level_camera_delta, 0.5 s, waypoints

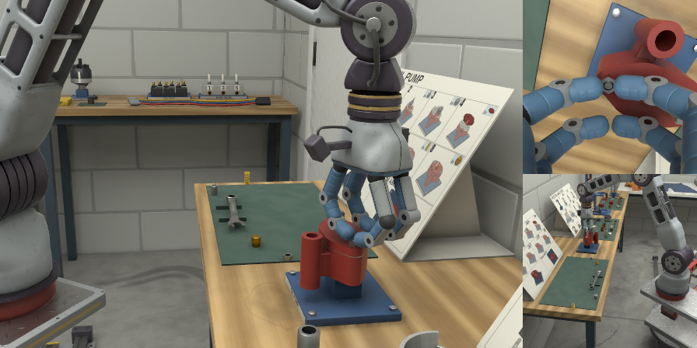R 130 247 612, 1 100 0, -52 1 85, 7, tips 18 -12 131, 18 11 131, -18 9 131, -18 -9 131. Camera 343, 0 26 96, 100 -2 0

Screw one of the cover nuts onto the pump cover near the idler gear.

R502500493501546500493t500506497i500491495m500493496r500507496
